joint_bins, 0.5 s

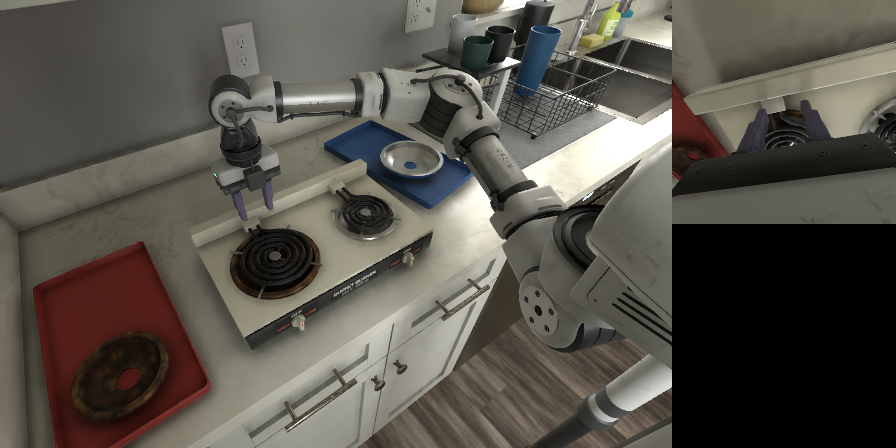R joints 22 107 -87 89 -73 94 -112, 737 221 112, -1 0 -100, -1 -100 0, 46. Torso joints 679. Base. Camera 201 393 585, 59 -41 -69, -57 -82 -1

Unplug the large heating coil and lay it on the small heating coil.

119 121 120 125 121 121 131 107 128 128 128 128
